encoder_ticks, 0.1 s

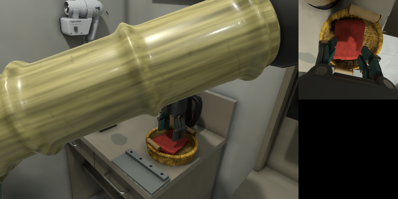R joints 117 31 52 105 109 64 -115, 721 -96 85, -1 -1 -100, -4 -100 1, 70. Torso joints 545. Base. Camera 202 -564 528, 59 69 -42, 77 -63 5
3380,2398,2642,3247,3284,2773,736,70,545,0,0,2048

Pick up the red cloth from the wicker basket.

3362,2394,2640,3243,3268,2762,703,70,545,0,0,2048
